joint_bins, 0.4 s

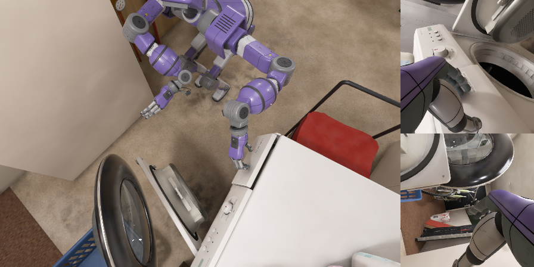R joints 153 -14 -118 97 -146 100 -101, 613 116 701, 66 -52 -55, 75 50 43, 96, tips 15 -12 123, 21 106 124, 4 106 125, -13 107 122. L joints 30 101 30 92 62 -83 2, 519 610 803, -26 57 -78, -96 -22 17, 50, tips 15 -14 125, 21 -79 126, 4 -79 126, -13 -79 121. Torso joints 93. Camera 780 627 1691, -22 -23 -95, -67 74 -2

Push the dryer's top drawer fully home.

128 128 128 128 128 128 128 255 128 128 128 128 128 128 128 128 128 128 128 128 129 127 128 125 126 129 126 133 128 128 128 128 128 128 128 128 128 129 128 129 128
